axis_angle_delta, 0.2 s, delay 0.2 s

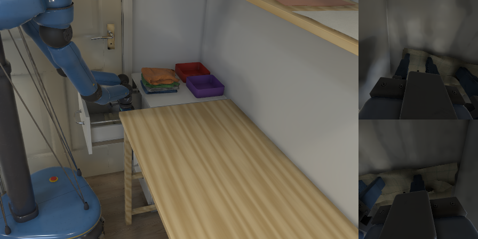R 487 22 581, 0 0 -100, -27 -96 0, 0. L 532 139 579, 0 0 -100, -27 -96 0, 44. Base. Camera -310 -1453 1665, 53 67 -52, 81 -59 7

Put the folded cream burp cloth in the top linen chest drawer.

right position: -0.7 0.1 -0.5
left position: 0.0 0.0 -0.5; rotation: -0.65 -0.28 -0.71 0.1
